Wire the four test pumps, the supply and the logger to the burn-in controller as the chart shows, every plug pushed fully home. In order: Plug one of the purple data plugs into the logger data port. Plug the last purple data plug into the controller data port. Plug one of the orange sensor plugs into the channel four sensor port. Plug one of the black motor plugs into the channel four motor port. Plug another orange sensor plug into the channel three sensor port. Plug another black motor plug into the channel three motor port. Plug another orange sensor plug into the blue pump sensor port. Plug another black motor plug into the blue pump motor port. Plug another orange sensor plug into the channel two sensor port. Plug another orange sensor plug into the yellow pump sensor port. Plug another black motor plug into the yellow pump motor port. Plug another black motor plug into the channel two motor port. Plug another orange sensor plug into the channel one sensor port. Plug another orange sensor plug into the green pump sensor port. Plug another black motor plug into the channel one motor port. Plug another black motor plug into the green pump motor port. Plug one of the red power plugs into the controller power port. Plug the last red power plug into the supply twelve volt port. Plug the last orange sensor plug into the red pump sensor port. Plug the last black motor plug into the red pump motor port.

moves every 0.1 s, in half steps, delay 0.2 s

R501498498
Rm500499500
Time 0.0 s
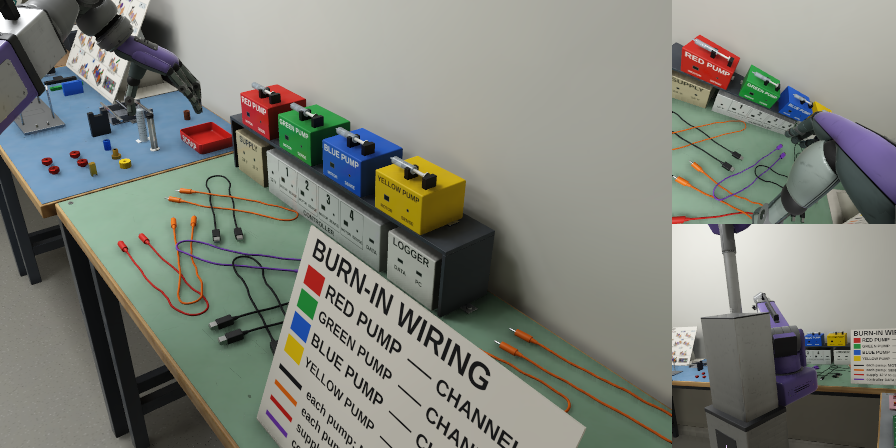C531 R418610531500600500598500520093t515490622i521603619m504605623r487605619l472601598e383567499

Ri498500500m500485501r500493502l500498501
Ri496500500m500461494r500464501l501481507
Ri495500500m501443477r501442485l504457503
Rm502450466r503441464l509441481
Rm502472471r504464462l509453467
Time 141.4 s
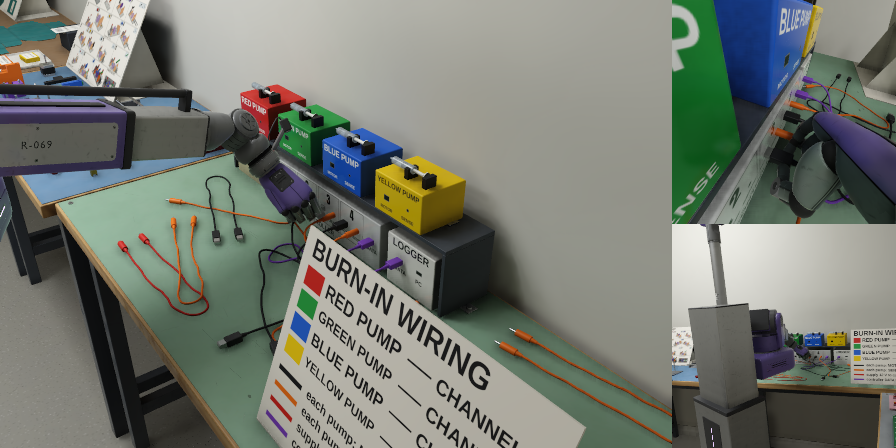C531 R481674545533588533558509419000t516535604i519559603m507533572r492529565l483531557e430622531

R508498506501502494500m500500499
R510498507504504497500
R512498508508506502500
R514498509511506505500
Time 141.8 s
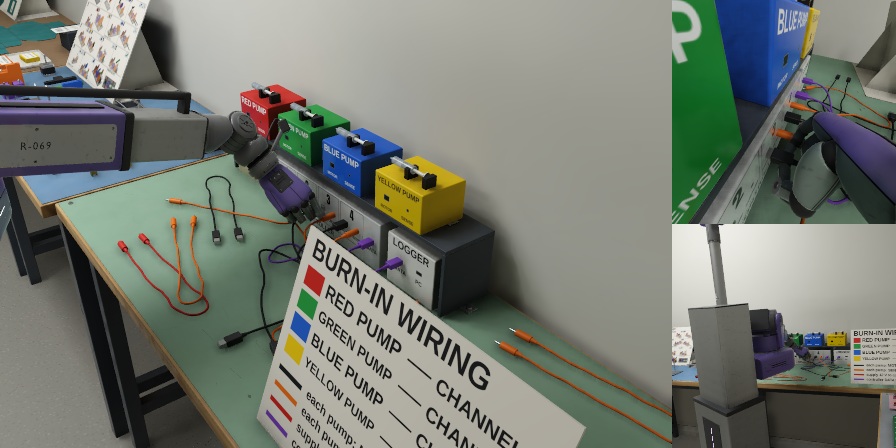C531 R482674545537587533557507418000t515536604i519560603m507533570r492529565l483531557e429623531

R514500509511506505500
R515500511507504503500
R516502512502502501500
R516502512498500499500
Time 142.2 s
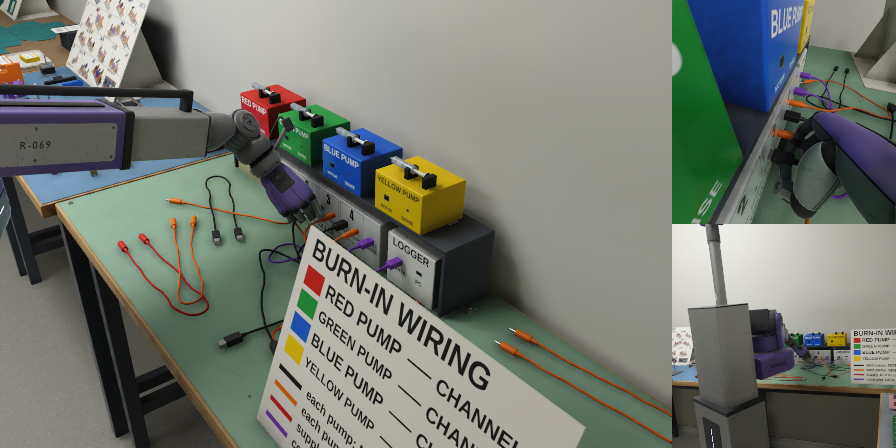C531 R482674546537585537553514416000t514537604i519560603m507533570r492529565l483531557e430622531

R517502510
hold
hold
R504500502496492498500
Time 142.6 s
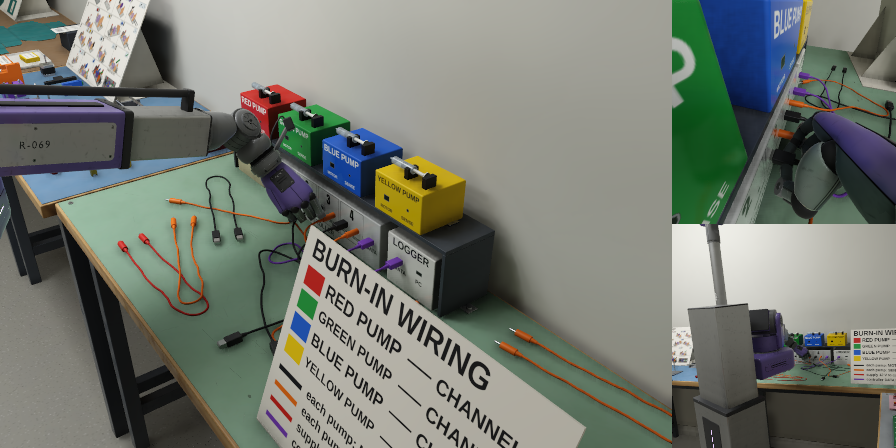C531 R483674546538585536551513415000t513537604i519560603m507533570r492529565l483531557e431622532

R495498496493488497500t509528477l501500500
R494498495492488498500t507521484i505478484m500500503r500500502l500500502
Rt503506494i501493496m500501506r500500503l500501508
Rt502494500i499505502m500503514r499501508l499501512
R498496499t502491501i499507502r499501507
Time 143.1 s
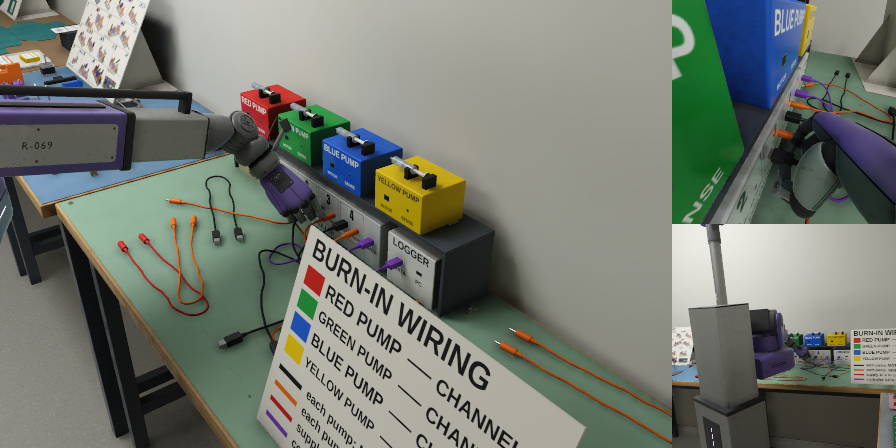C531 R482674545537586534556509418000t515536604i519560603m507533572r492529566l483531558e429623531

Rt501491502i499506502r499501506l500501506
Rt501496500i499505501m499501503r500501504l501501504
Rt500500499m499501503r500501503
Rl500501502
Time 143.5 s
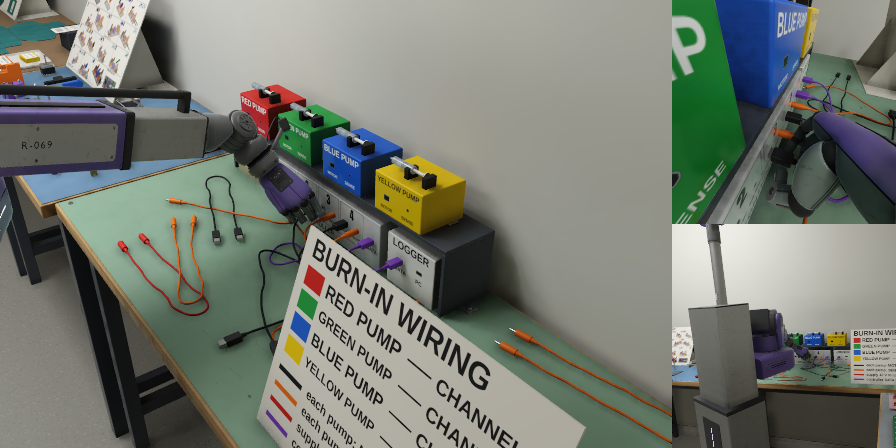C531 R482674546537586534557508418008t517527605i518566605m507536584r491530576l482532568e429623531

hold
hold
R494500490
R487502485497498501500
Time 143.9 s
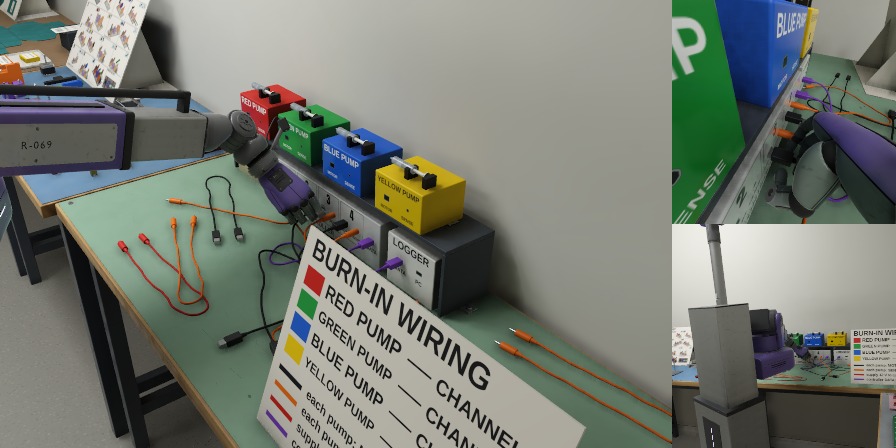C531 R482674546537586534557508418009t517528604i518567605m506536587r491531578l481532570e429623531

R483502481495496502500
R484502483495496502500i500500501
Ri500499500
R495500496
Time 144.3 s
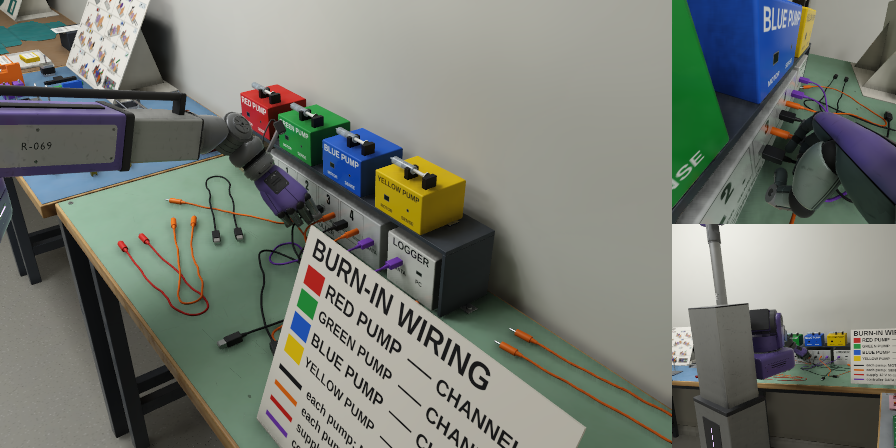C531 R479674543536587533558506419009t517528604i517568605m506536587r491531578l481532570e427623530

hold
Rt500503500i500496500
Rt500505500i500495499
Ri501495499
Ri501495499
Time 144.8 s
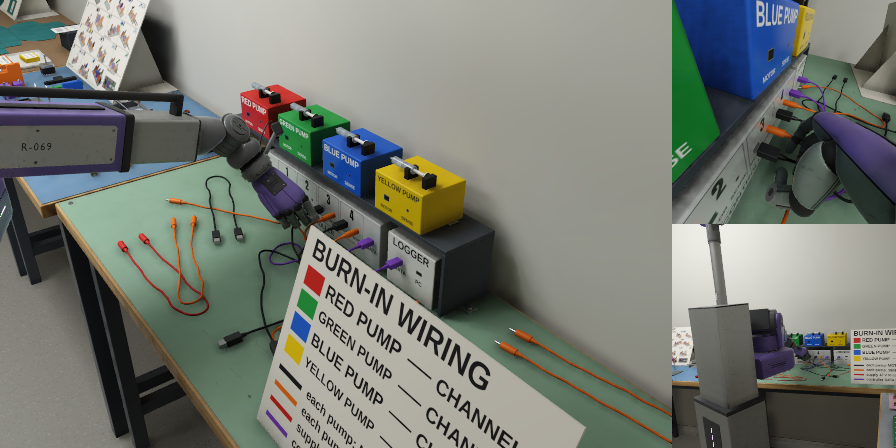C531 R478675542535588532558506419006t517530604i518565605m506536587r491531578l481532570e426623529

Ri501495499
Rt500502500i500495499
Rt500503500i500495499
Rt500504500i500499500
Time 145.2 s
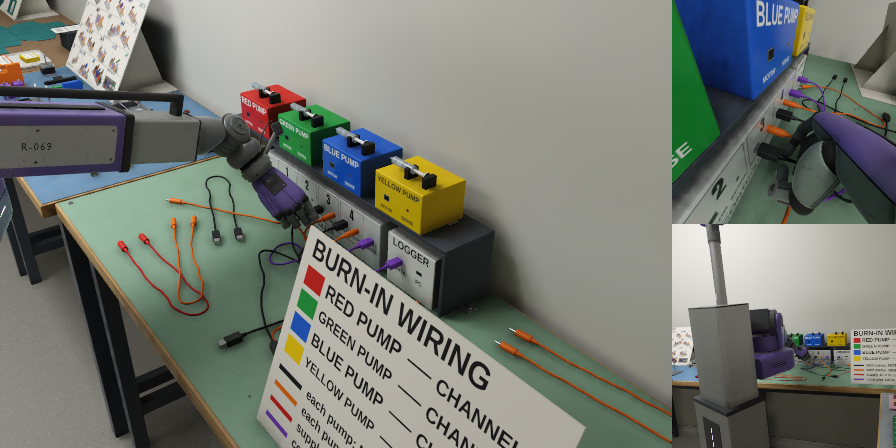C531 R478675542535588532558506419000t517533604i519559604m506536587r491531578l481532570e426623529

Rt500504500i500501500
Rt500504500
hold
Rt501503499
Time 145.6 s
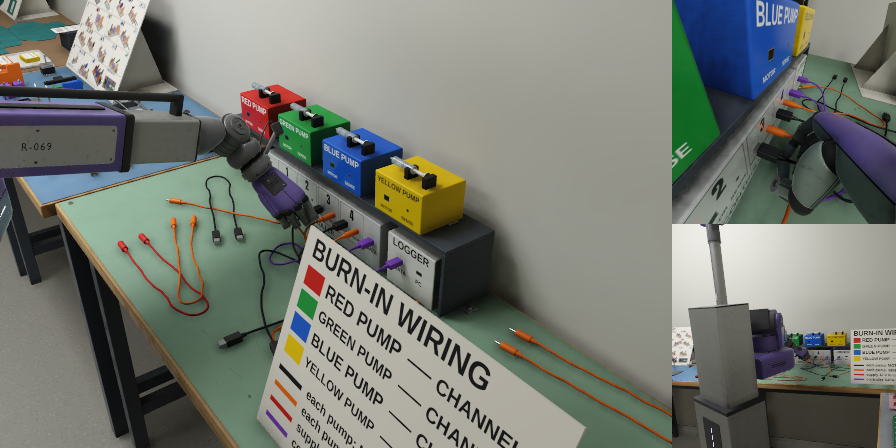C531 R478675542535588532558506419000t517538605i519558604m506536587r491531578l481532570e426623529

Rt501500498i501497499l501500500
Rt501506495i501492495m501499496r500499497l501499498
Rt501507495i502491495m501498496r500499496l502499496
Rt501508495i502492495m500498496r500499496
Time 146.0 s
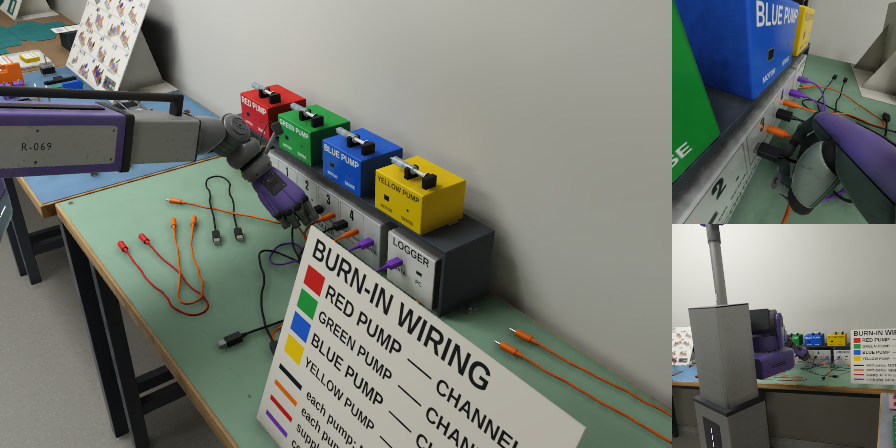C531 R478675542535588532558506419000t518540603i519557603m506536586r491531578l482532570e426623528

Ri502492495m500498496r500499496l502500496
Rt501508495i501491495m500498496r500499496l502500496
Rt501509495m500499496r500499496l501499496
Rt500511494i498490494m500499496r500499496l501499496
